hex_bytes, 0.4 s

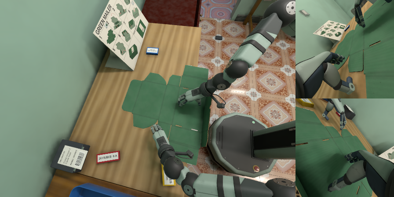R 165 678 256, 2 100 -9, -100 2 1, 81, tips 13 -10 103, 18 89 104, 3 90 105, -10 90 102. L 11 688 102, -8 97 22, 37 24 -90, 67, tips 10 -10 91, 17 -89 104, 3 -90 105, -10 -90 102. Base. Camera 1510, -7 92 40, 100 7 0

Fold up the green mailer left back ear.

80E7638107A6709A790008008008008008008008008008008008008007FF8067FF8008008002A5800800800800800800800800800800800800800800800
